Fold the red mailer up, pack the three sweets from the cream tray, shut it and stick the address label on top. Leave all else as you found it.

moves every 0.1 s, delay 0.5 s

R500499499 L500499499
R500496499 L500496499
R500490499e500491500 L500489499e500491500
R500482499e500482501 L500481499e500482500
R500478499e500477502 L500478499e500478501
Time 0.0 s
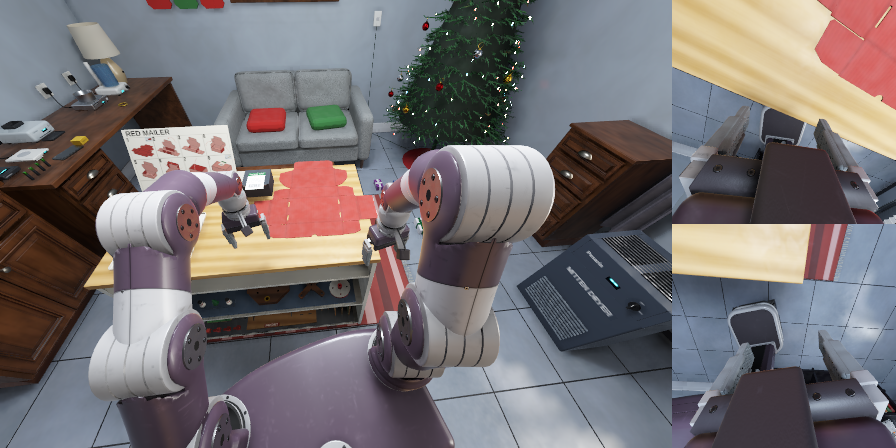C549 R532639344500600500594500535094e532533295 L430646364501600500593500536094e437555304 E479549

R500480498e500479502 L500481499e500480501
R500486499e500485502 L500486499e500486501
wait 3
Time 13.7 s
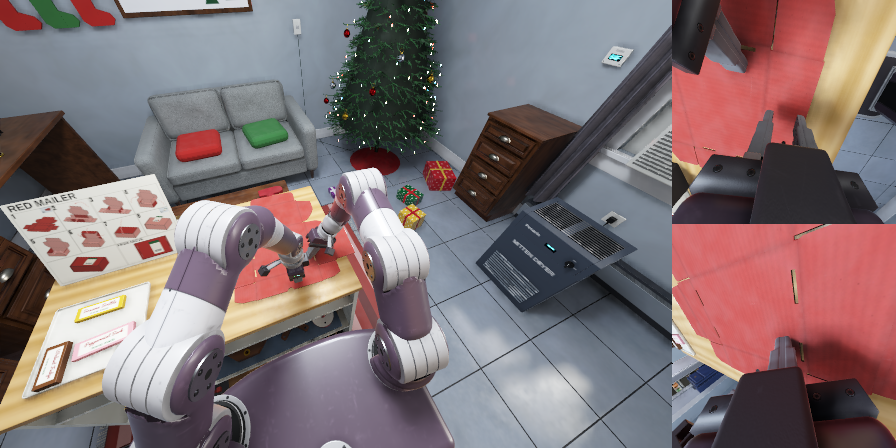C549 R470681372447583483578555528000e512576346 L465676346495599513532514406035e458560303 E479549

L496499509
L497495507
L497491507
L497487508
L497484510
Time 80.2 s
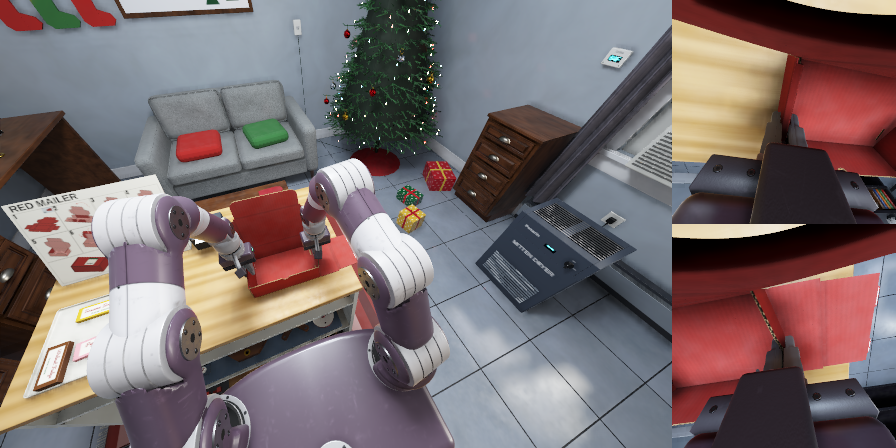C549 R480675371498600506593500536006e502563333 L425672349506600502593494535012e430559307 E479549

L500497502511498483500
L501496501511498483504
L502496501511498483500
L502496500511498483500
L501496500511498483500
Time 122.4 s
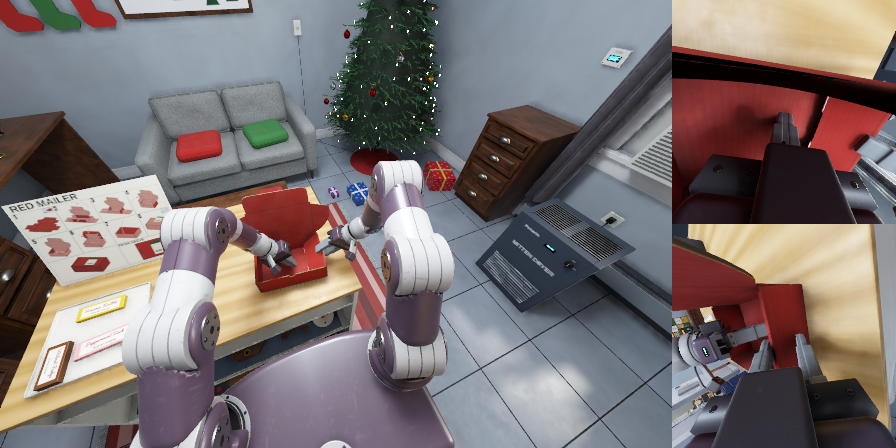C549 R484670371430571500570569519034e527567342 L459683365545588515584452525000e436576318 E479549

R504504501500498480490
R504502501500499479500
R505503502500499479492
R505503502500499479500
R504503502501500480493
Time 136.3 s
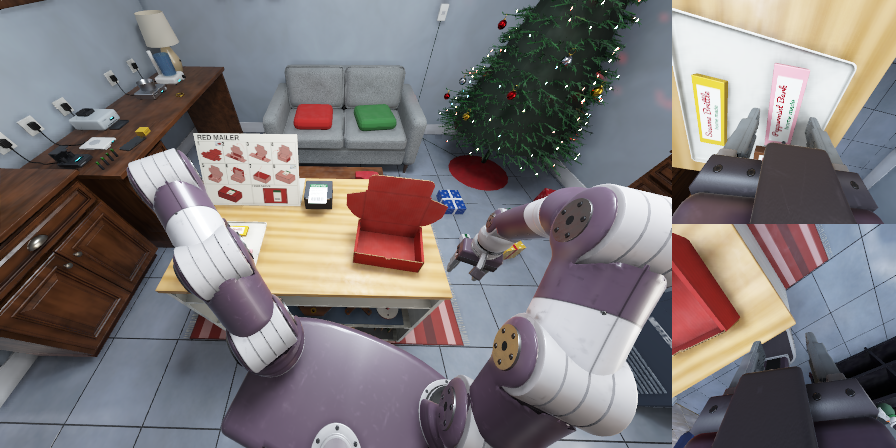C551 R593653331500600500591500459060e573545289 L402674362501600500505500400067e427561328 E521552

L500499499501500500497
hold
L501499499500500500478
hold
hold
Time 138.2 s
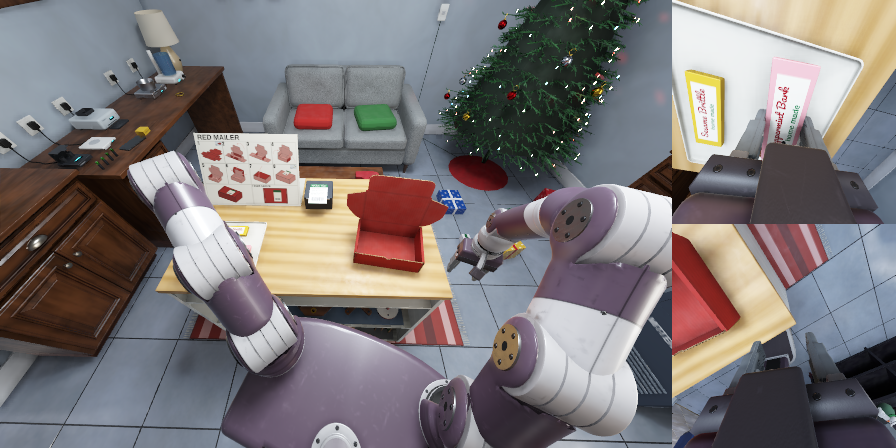C551 R593653331500600500591500459060e573545289 L402673362499600500505500400049e427562328 E521552

L555491508500504499500
L555492507500504499500
L555492507500504499500
L555492508500504499500
L555492508500504499500
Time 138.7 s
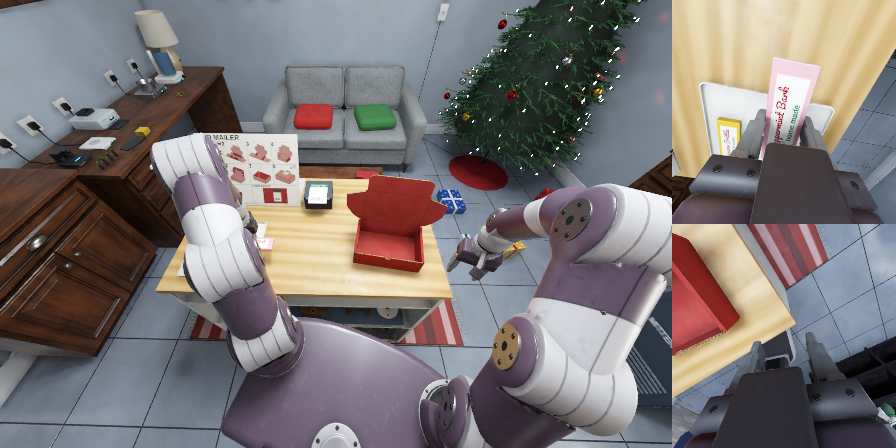C551 R593653331500600500591500459060e573545289 L426666366499600500500500400049e441553328 E521552

L555492508501504499500
L555491508501505499500
L555491507500504499500
L555493506500504498500
L555494504500503498500
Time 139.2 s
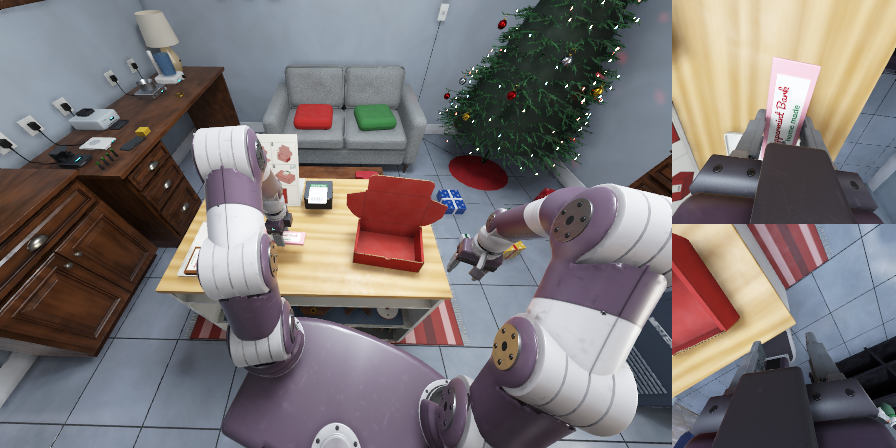C551 R593653331500600500591500459060e573545289 L454663370499600500493500400049e458549329 E521552

L555496501500502499500
L555497498
L555499495500501499500
L556500494
L555501492
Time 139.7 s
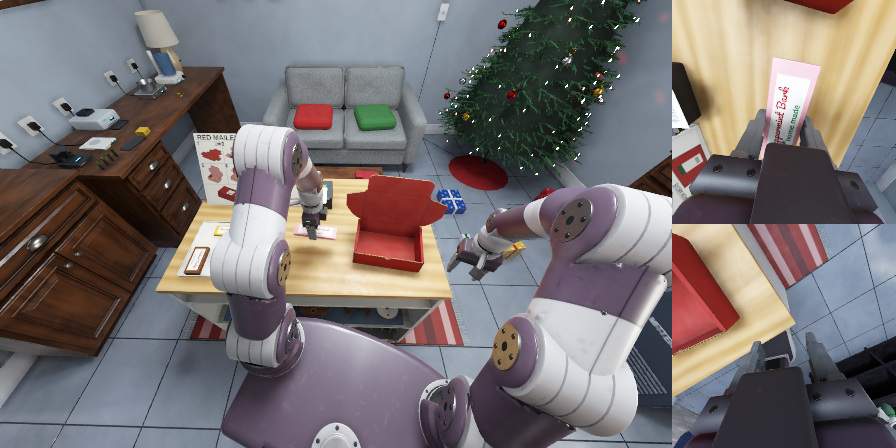C551 R593653331500600500591500459060e573545289 L482659374499600500485500401049e472549329 E521552

L555501492
L555501492
L555501492
L555501492
L551501493
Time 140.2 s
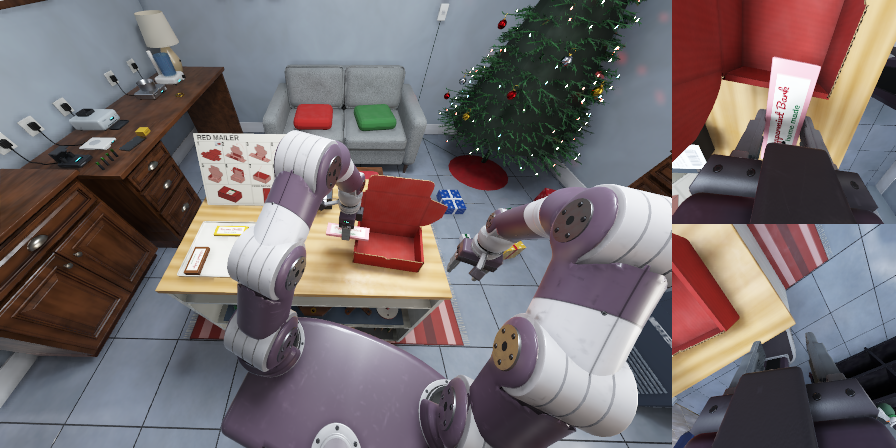C551 R593653331500600500591500459060e572545289 L511659372499600500484500401049e487552328 E521552

L533501495
hold
L501499499
hold
hold
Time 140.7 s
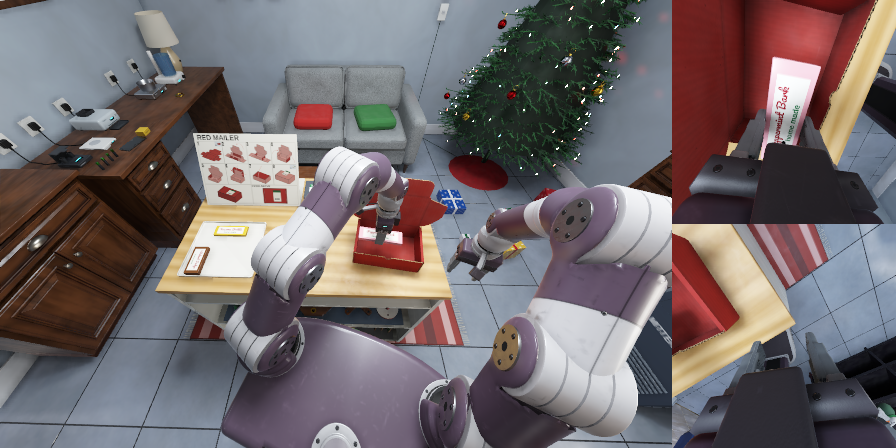C551 R593653331500600500591500459060e572545289 L539660368498600500484499401049e502559327 E521552

hold
L499499500
L498499500
hold
hold
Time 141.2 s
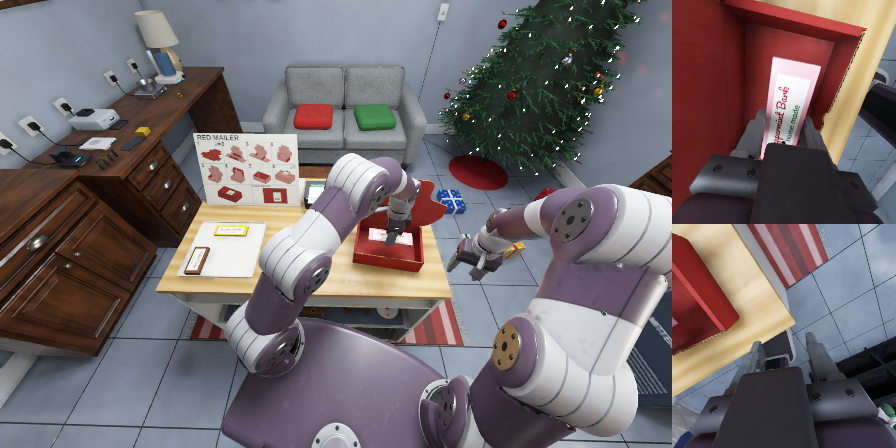C551 R593653331500600500591500459060e572545289 L545660367499600500483500401049e507562326 E521552

hold
L500517500
L500535500501501500500
L500543500
L500540500500501499500
L500532499
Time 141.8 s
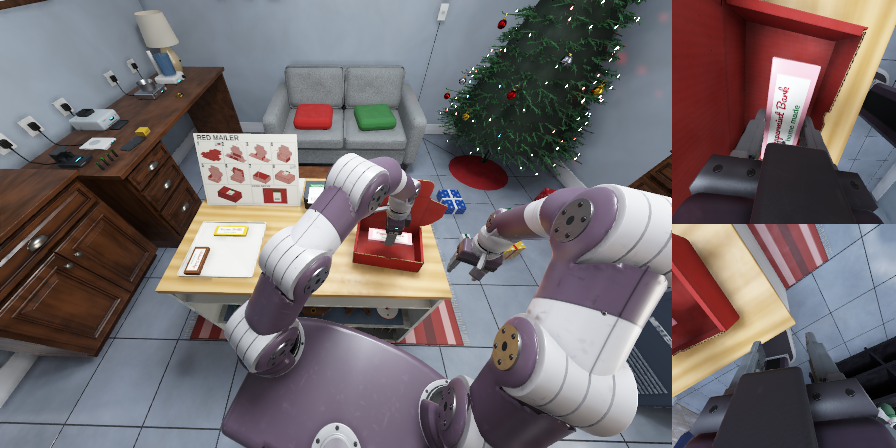C551 R593653331500600500591500459060e572545289 L545660367499600500483500401049e507562327 E521552

L499522499
L499510500
L499503499501500500513
hold
L499499499
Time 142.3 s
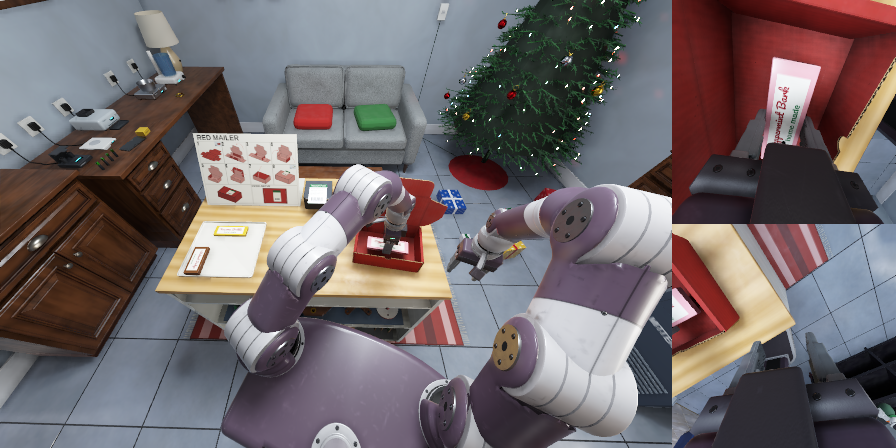C551 R592653331500600500591500459060e572545289 L545678368499600499482499402049e511574331 E521552

hold
hold
hold
L497477499
L494455498
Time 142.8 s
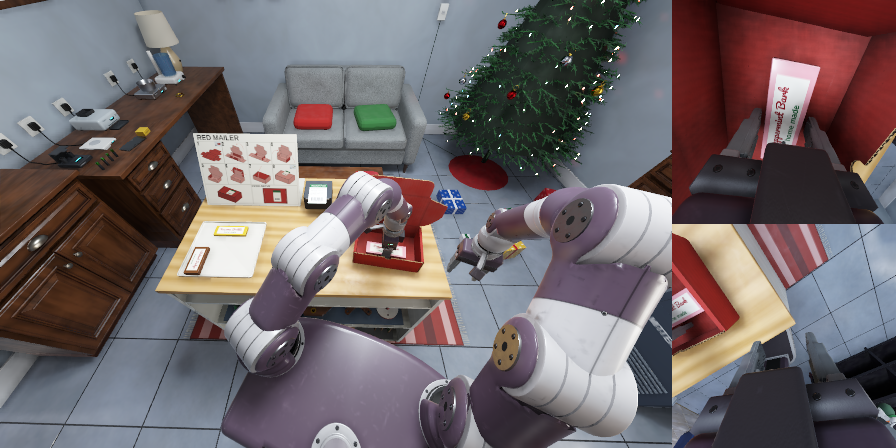C551 R592653331500600500591500459060e572545289 L545682368499600501482500402062e512576332 E521552

L490447499
L485453500
L473466502
L460480504
L450491507
L445497507
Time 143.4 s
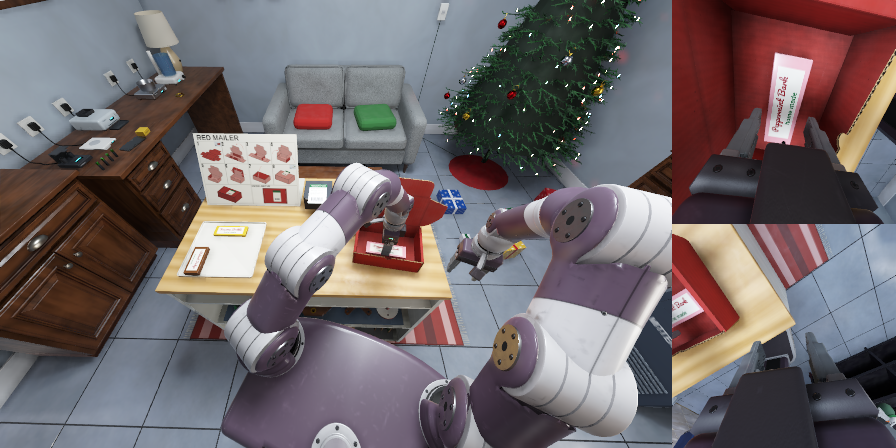C551 R592653331500600500591500459060e572545289 L544671368500600501482501402062e509569330 E521552

L443499507
L443499508
L443499507
L443500507
L443501507500499501500
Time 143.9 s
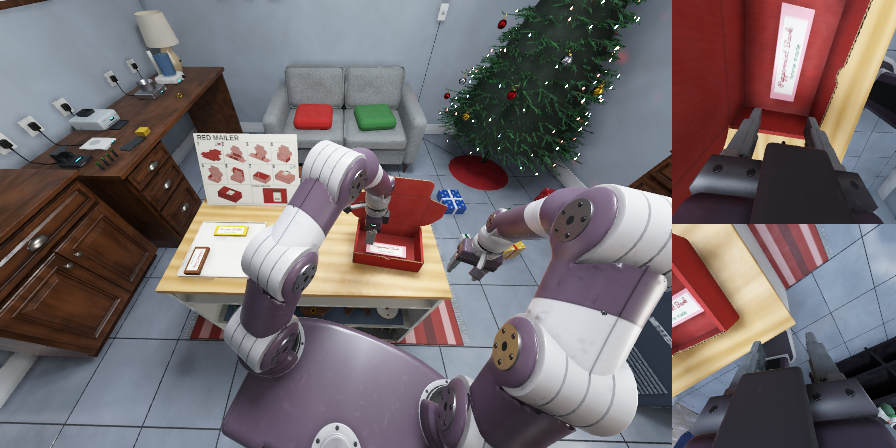C551 R593653331500600500591500459060e572545289 L526659370500600501482501402062e497556327 E521552

L443502508
L443503508500498501500
L444504507500498501500
L444505507500497501500
L443506507500497501500
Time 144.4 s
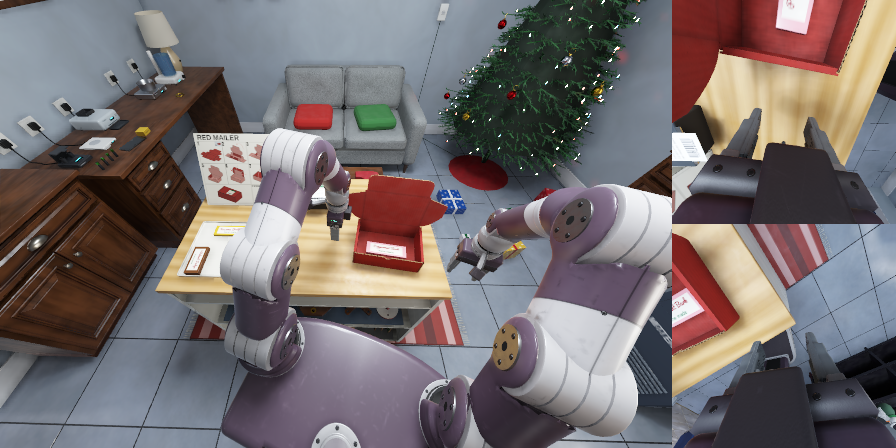C551 R593653331500600500591500459060e573545289 L497659374501600500482500402062e482551329 E521552

L443506507500497501500
L444506508
L444506508500497501500
L444505507
L443505507501497502500
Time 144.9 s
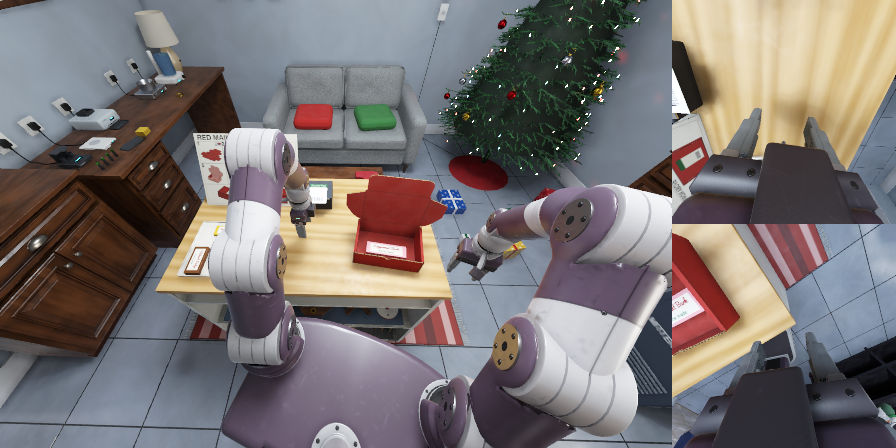C551 R593653331500600500591500459060e573545289 L468661379501600500486500401062e467552332 E521552

L443506507501497502500
L444506508501497501500
L444505508500497501500
L444506507500497501500
L444506507501497501497
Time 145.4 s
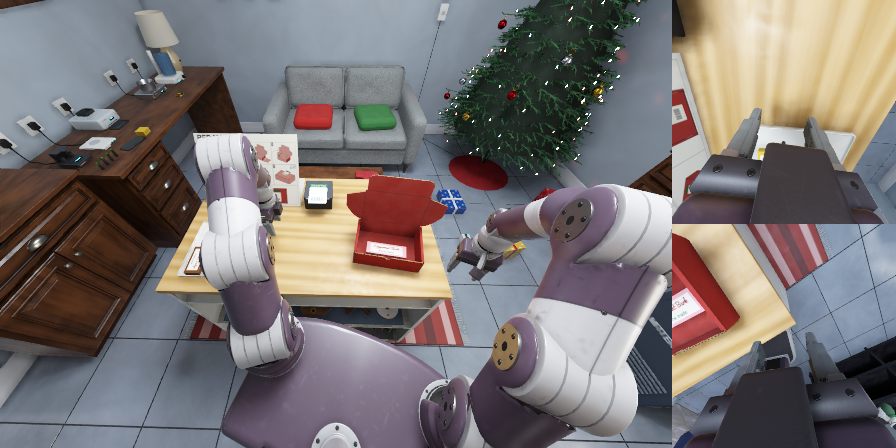C551 R593653331500600500591500459060e573545289 L436665384501600500491500400062e448559337 E521552

L444506507501497501497
L448505507500497501500
L467503504
L487500501
hold
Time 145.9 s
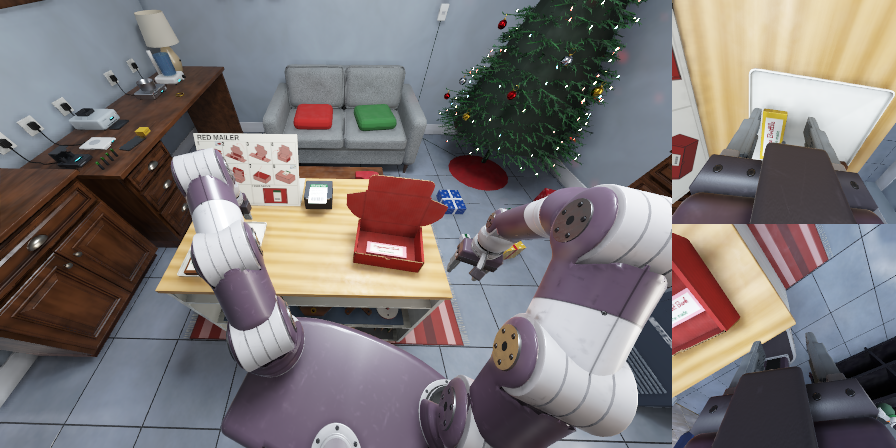C551 R593653331500600500591500459060e573545289 L410668388501600499495500400062e435567339 E521552

hold
L501499499501500501500
hold
L500499499
hold
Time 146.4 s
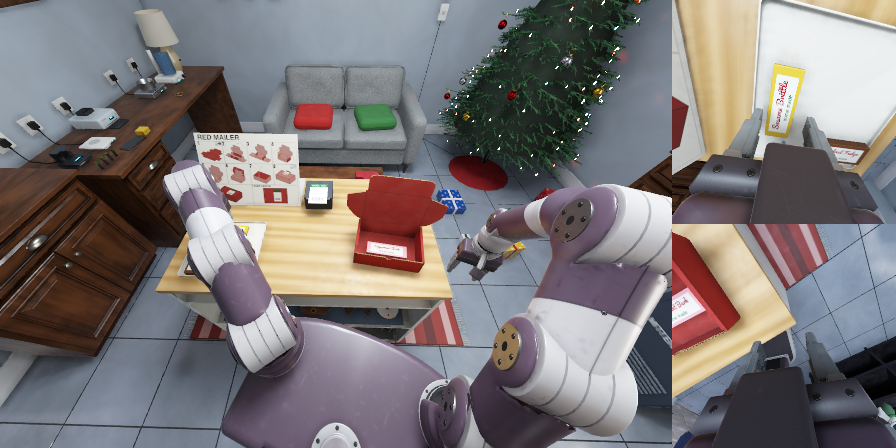C551 R593653331500600500591500459060e573545289 L392671391501600499498499400059e425578341 E521552

hold
hold
hold
L502498499
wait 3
L500510500
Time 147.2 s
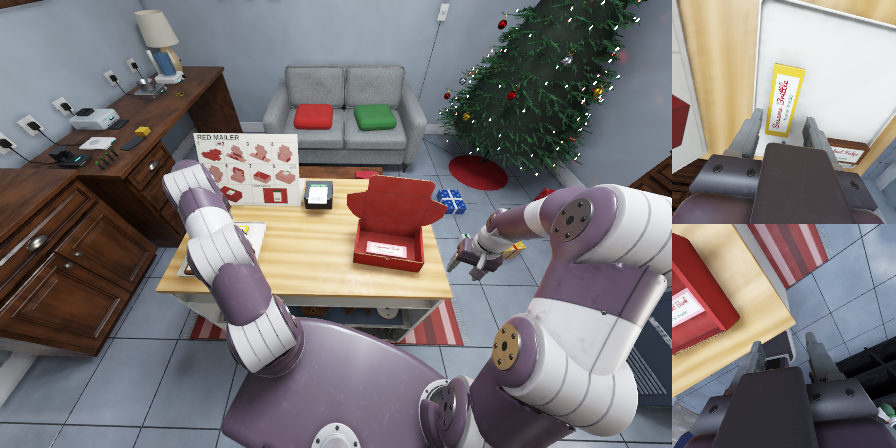C551 R593653331500600500591500459060e573545289 L392670391500600500499500400059e425577340 E521552

L500522500
L501528500
L501524500
L501514499
hold
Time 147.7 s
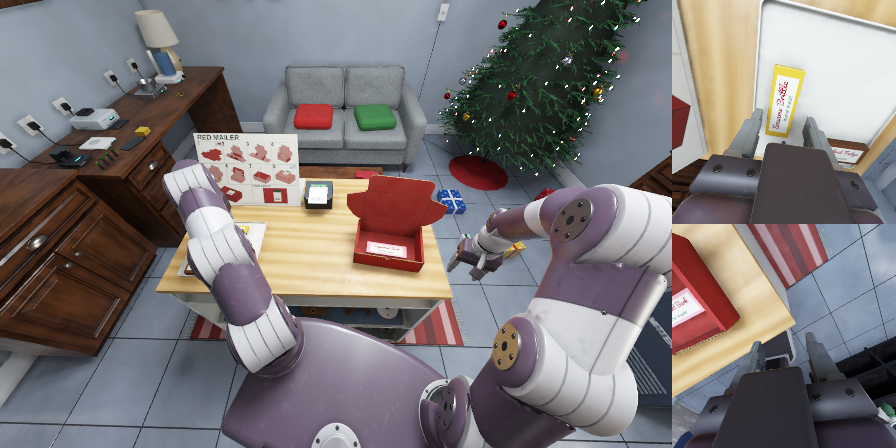C551 R593653331500600500591500459060e573545289 L392671391500600500499500400059e425577340 E521552

L500499498
hold
hold
L501499499500501500480
hold
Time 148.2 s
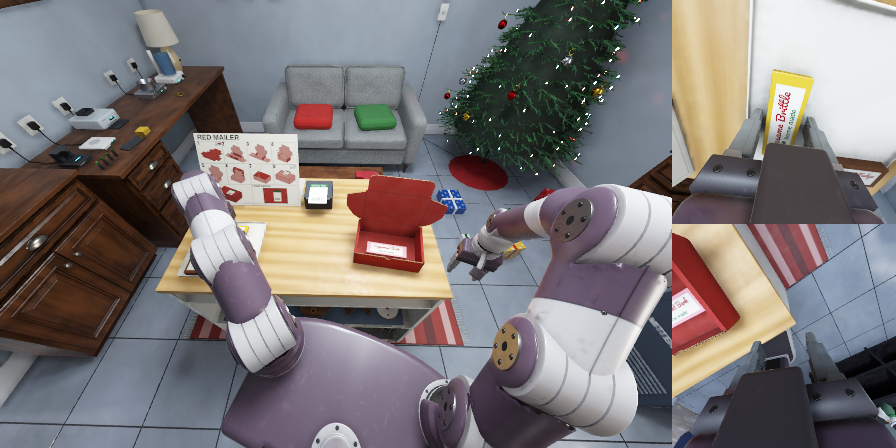C551 R593653331500600500591500459060e573545289 L393682391500600500499500400059e424585343 E521552

L501498500500500500500
hold
hold
hold
L502479498500500500490
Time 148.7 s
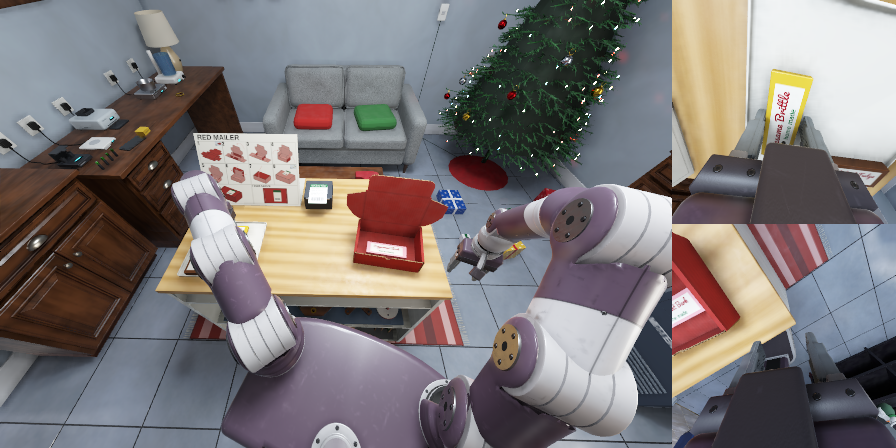C551 R593653331500600500591500459060e573545289 L393682391500600500498500400045e424585343 E521552

L506462498
L520462496500501500500
L536474493500502500500
L548483492500503500500
L554489491
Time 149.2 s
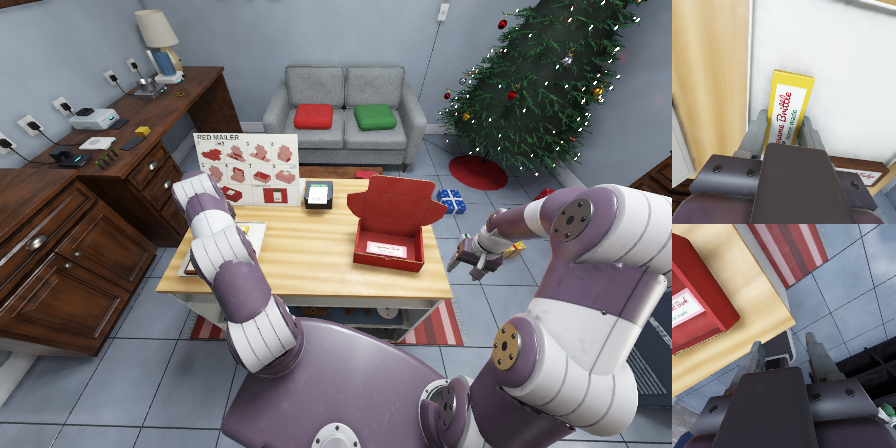C551 R593653331500600500591500459060e573545289 L393682391500600500498500400045e424585343 E521552

L556491490499503499500
L557491490500503499500
L557491490500503499500
L557492490500503499500
L557492490499503499500
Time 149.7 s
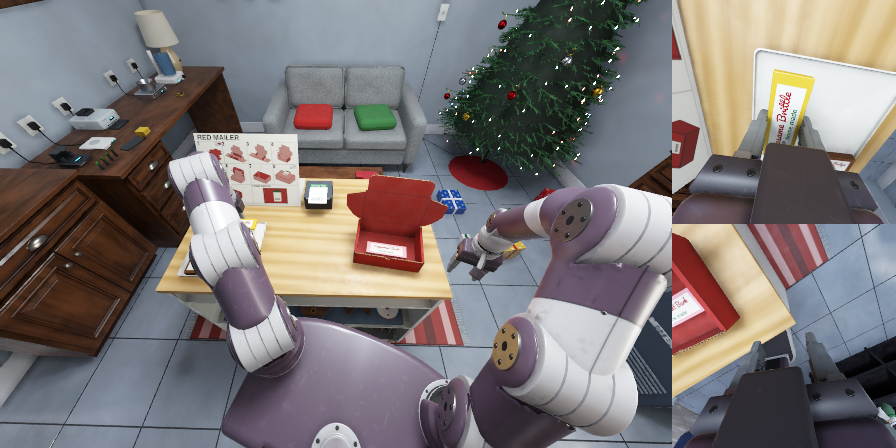C551 R593653331500600500591500459060e573545289 L411667388499600501495501400045e436567339 E521552

Re500501500 L557492490500503499500e530484496
L557492490
L557492490500502499500
L557492490499503499500
L558492490499503499500
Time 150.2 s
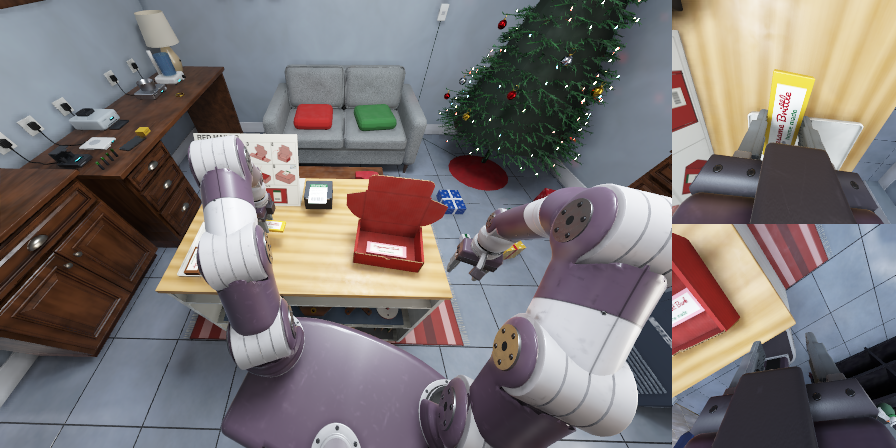C551 R593653331500600500591500459060e573545289 L440664384499600500490500401045e452557335 E521552

L558492490500503499500
L557494490
L557496490500502498500
L557497491
L557498491
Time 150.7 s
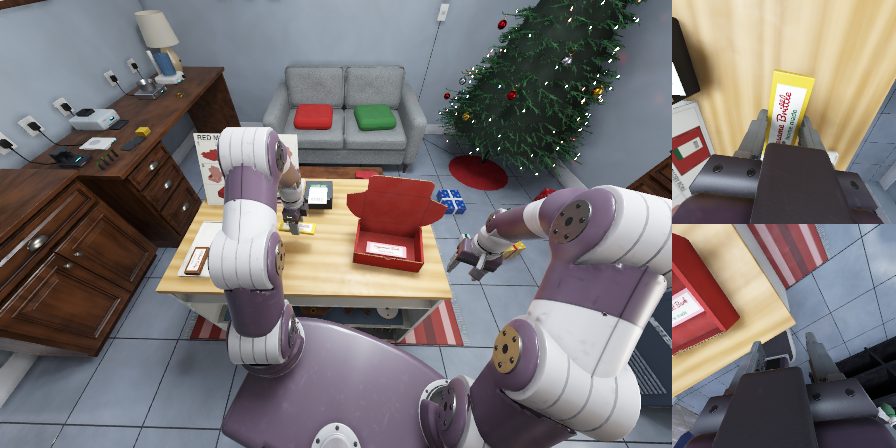C551 R593653331500600500591500459060e573545289 L467661379498600500486500401045e464552333 E521552

L557500491
L557501491
L558501491
L558501491
L557501491
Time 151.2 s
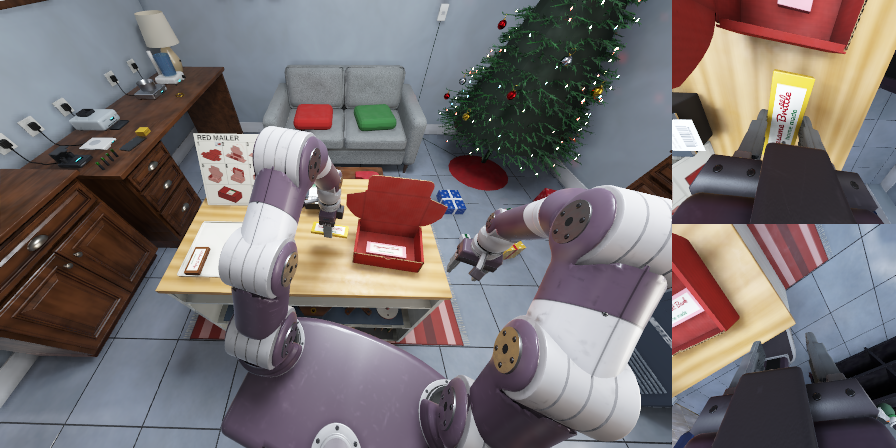C551 R593653331500600500591500459060e573545289 L496659374499600500482500402045e479551329 E521552

L557501491
L553501492
L534500494
L513499497
hold
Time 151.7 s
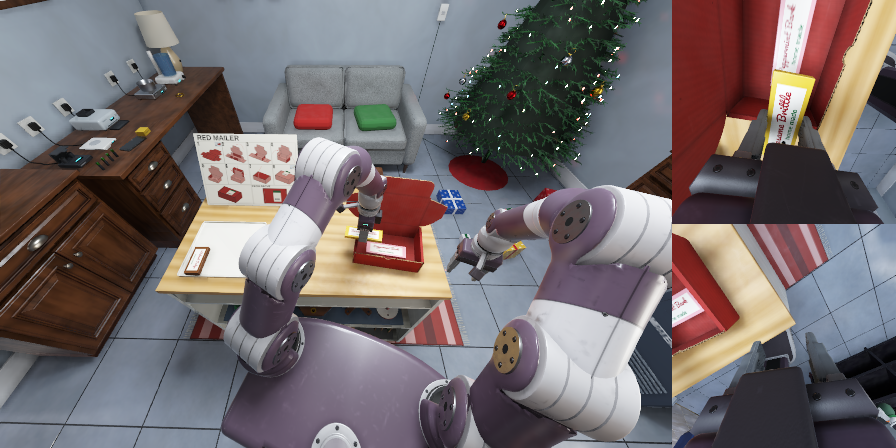C551 R593653331500600500591500459060e572545289 L526660370499600500482500402045e495555328 E521552

hold
hold
hold
hold
L499499500
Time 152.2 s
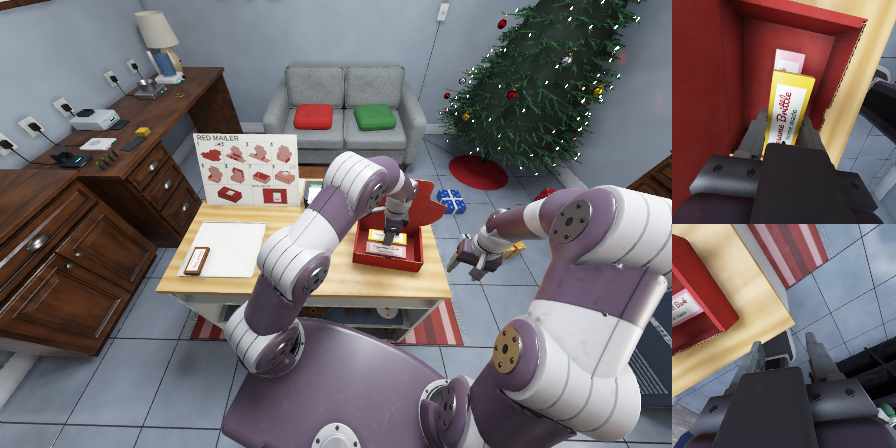C551 R592653331500600500591500459060e572545289 L543660367500600500482500402045e506561326 E521552

hold
hold
L499499499
hold
L500508499
L502522500
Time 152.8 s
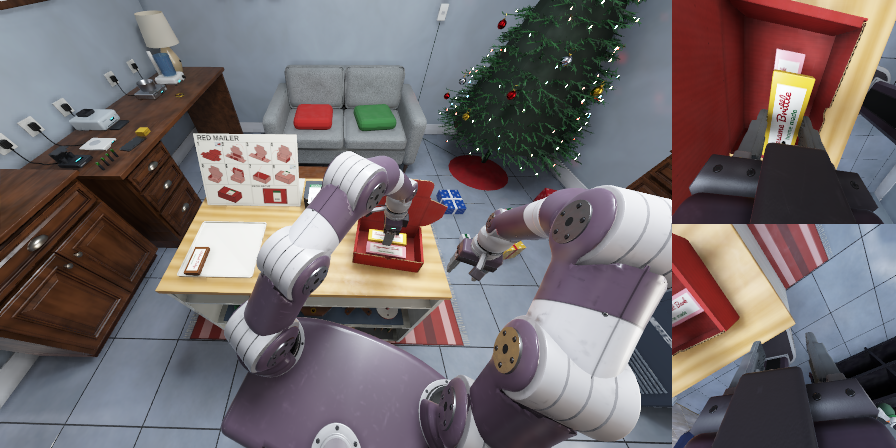C551 R593653331500600500591500459060e572545289 L543660367500600500482500402045e506561326 E521552

L504533501
L505536501
L504530500
L501521500
L499512499
hold
L499500499500500500515
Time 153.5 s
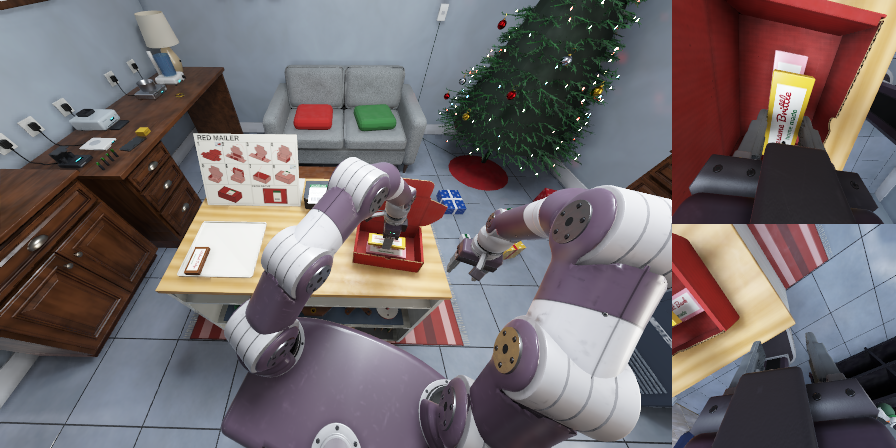C551 R593653331500600500591500459060e572545289 L544668368499600500482499402045e508566329 E521552

hold
hold
hold
hold
hold
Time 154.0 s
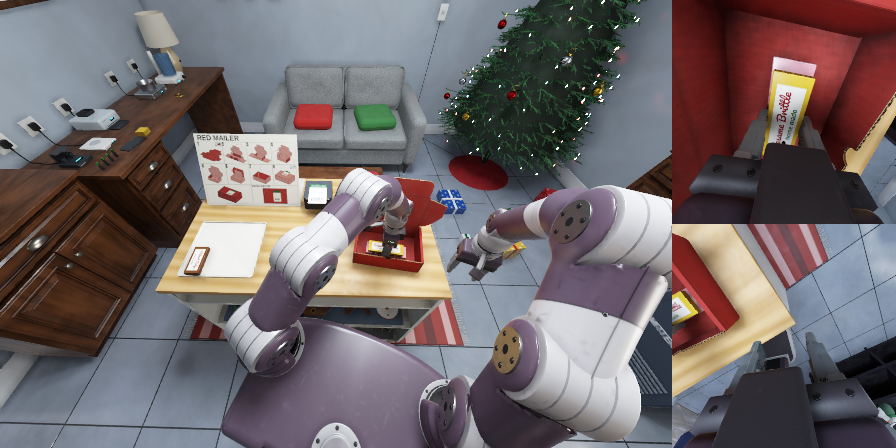C551 R592653331500600500591500459060e572545288 L545679368500600500482500402045e511573331 E521552

L497476499
L493455499
L485451498501498500500
L475462498500495500500
L461477500499491500500
L450489502499488500500
L444496502500487501500
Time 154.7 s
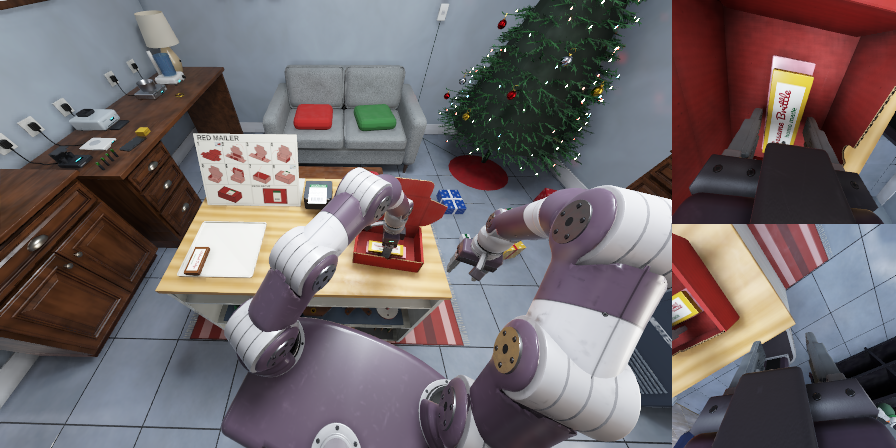C551 R592653331500600500591500459060e572545288 L545676368499600500482500402060e510571330 E521552

L442498502500486501500
L441499501500485501500
L440500501500485501500
L441500501500485501500
L441501500499485501500
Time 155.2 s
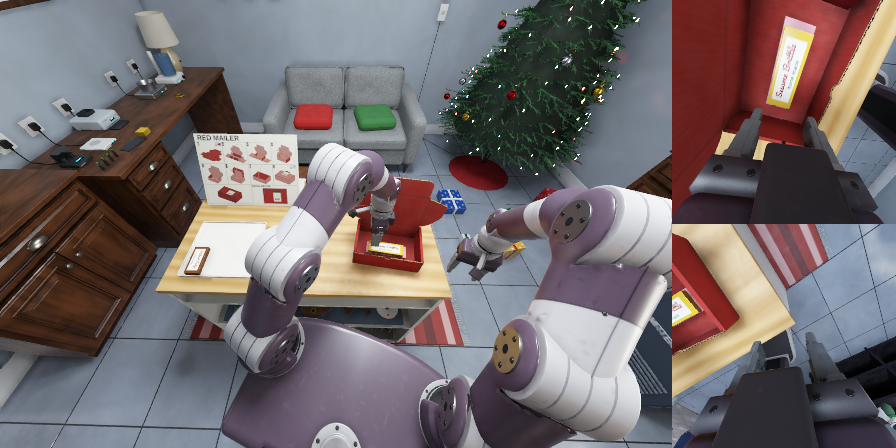C551 R593653331500600500591500459060e572545289 L530659368501600500494500400060e498556326 E521552

L441502498499484501500
L441503496500483501500
L442503494500483501500
L442504493500483501500
L442505492500482501500
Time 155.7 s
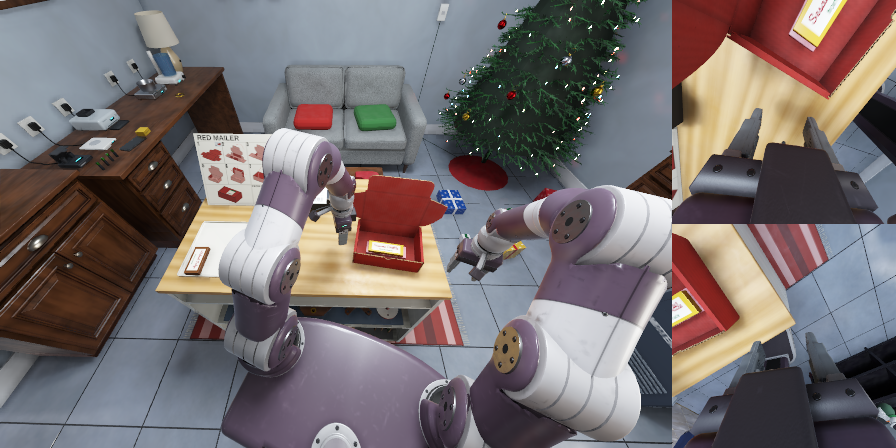C551 R593653331500600500591500459060e573545289 L500659370500600501520501402060e482550326 E521552

L442505492500482501503
L442505492500482501500
L442505491500482501500
L442505491500481502500
L442505491500482502500
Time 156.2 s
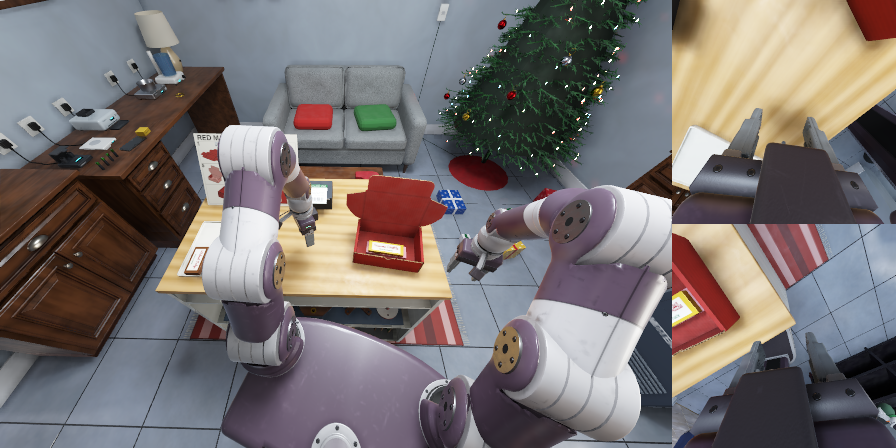C551 R593653331500600500591500459060e573545289 L467661368501600500551500414060e464548326 E521552

L442505492500482501500
L442505492500482501500
L442505492500482501500
L442505492500482501503
L443505491499481501500
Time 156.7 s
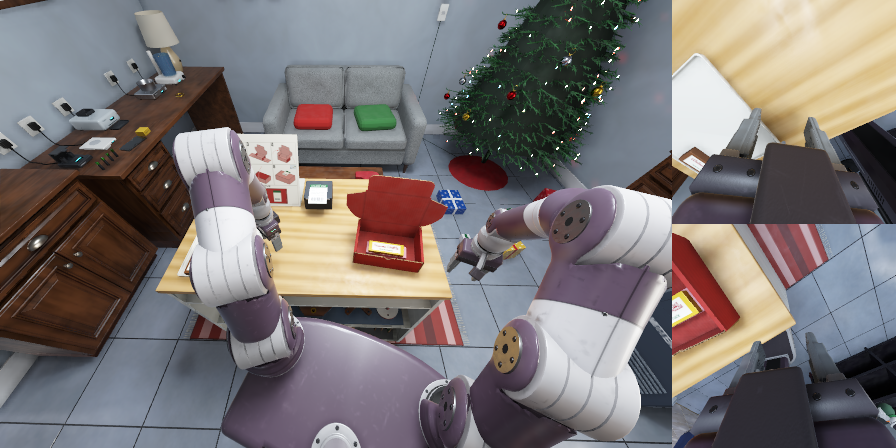C551 R593653331500600500591500459060e573545289 L440664365501600500574500433063e451550326 E521552

L443505491499481502500
L442505492500482502500
L442505492500482501500
L442504492500482501500
L447504492500483502500
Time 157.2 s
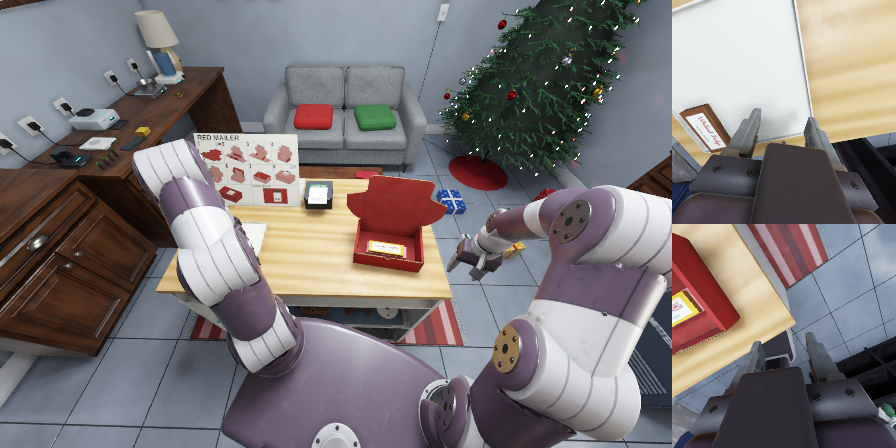C551 R593653331500600500591500459060e573545289 L407667361501600500593499463066e430557325 E521552

L466503494500489502500
hold
hold
hold
hold
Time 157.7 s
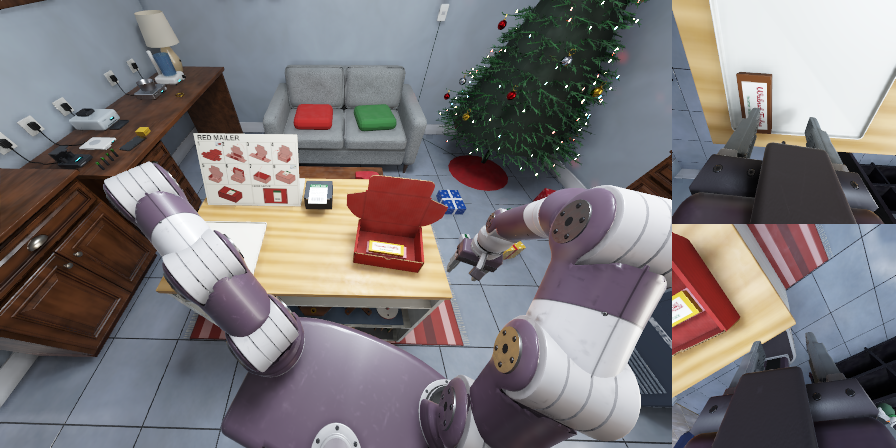C551 R593653331500600500591500459060e573545289 L380670358501600499600499491066e417565323 E521552

hold
L500510500
L500520502501501500500
L500527502
L500525500
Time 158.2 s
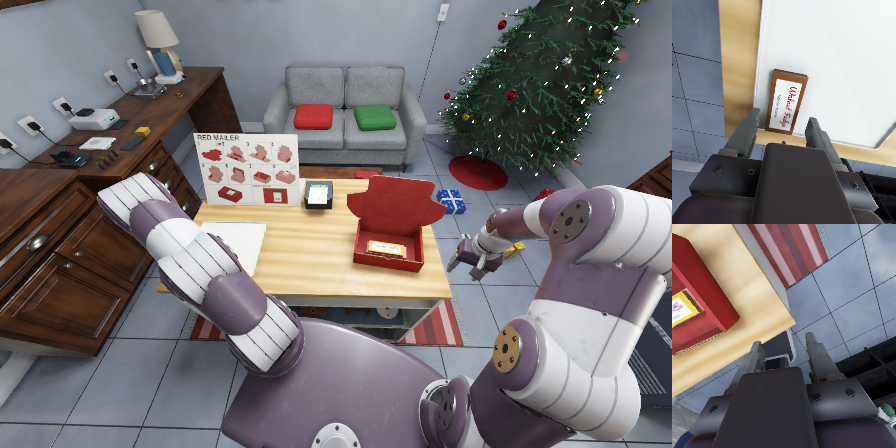C551 R593653331500600500591500459060e573545289 L371671357500600499600500501066e413569323 E521552

L501516498500500500500
L501505499
hold
hold
L500499499500500500478
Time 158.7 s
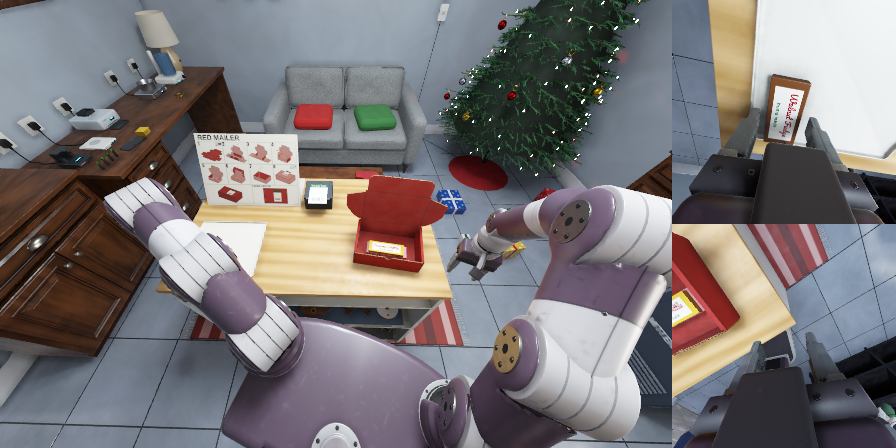C551 R593653331500600500591500459060e573545289 L371678358500600500600500500066e411574325 E521552

hold
hold
hold
hold
hold
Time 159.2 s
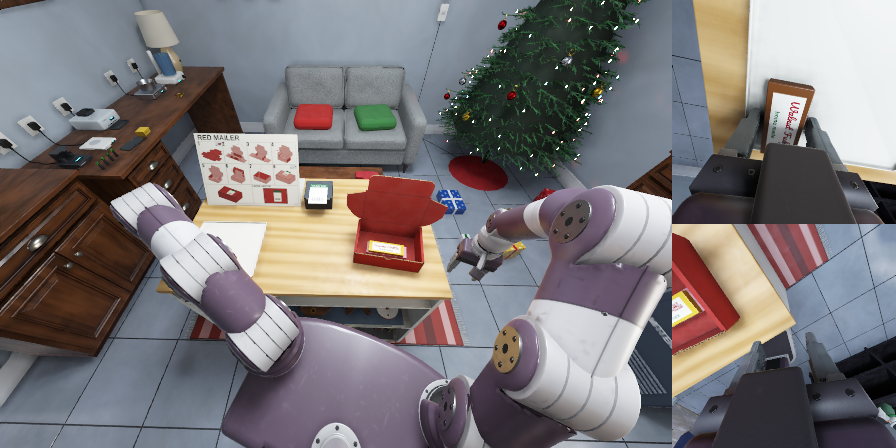C551 R593653331500600500591500459060e573545289 L371682358500600500600500500066e410577325 E521552

L500499498500500500490
hold
L501498498
hold
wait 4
L502480498
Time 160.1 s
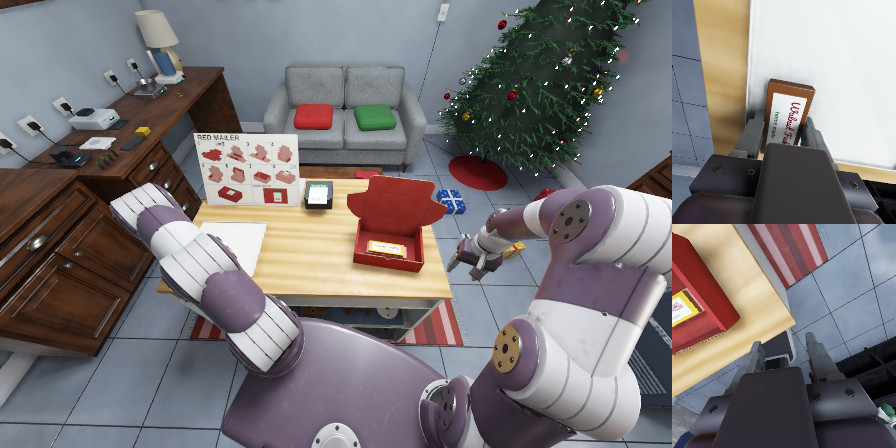C551 R593653331500600500591500459060e573545289 L371682357500600499600500500051e410577325 E521552

L506463498500502500500
L519463501500506500500
L535475503500511500500
L547485505500515500500
L553490506500517499500
L556492506500518499500
L556493506500518499500
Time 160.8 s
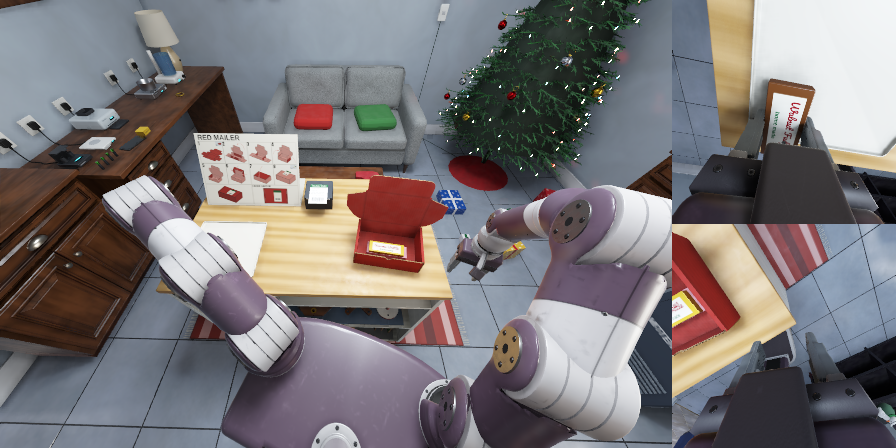C551 R593653331500600500591500459060e573545289 L375672358499600500600501496051e414568324 E521552

L557493505500518499500
L557493506500518499500
L557493506500518499500
L556493506500518499500
L557494505500518499500
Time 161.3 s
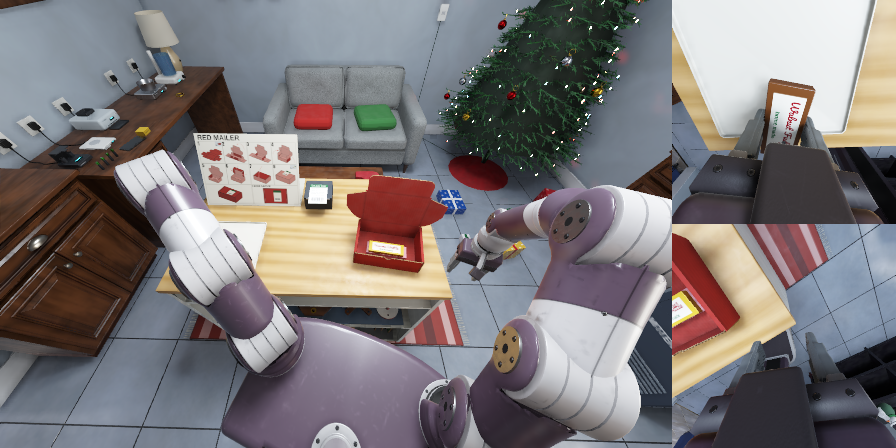C551 R593653331500600500591500459060e573545289 L398667360499600500595501470051e427559324 E521552

L557494506500518499500
L556493506500518498500
L556493506500518498500
L556493506500518499500
L556493506500518499500
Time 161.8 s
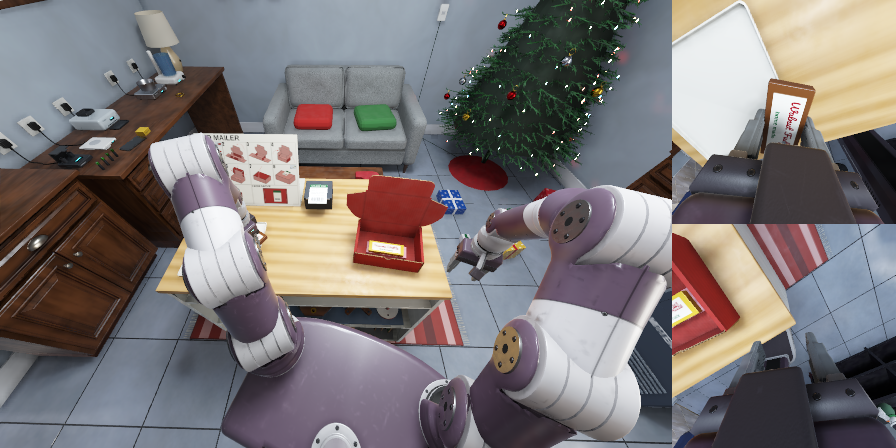C551 R593653331500600500591500459060e573545289 L427664364498600500581501441051e443552325 E521552

L557493506500518499500
L557493506500517499500
L556494505500517499500
L556496503500517499500
L556497501500516499500
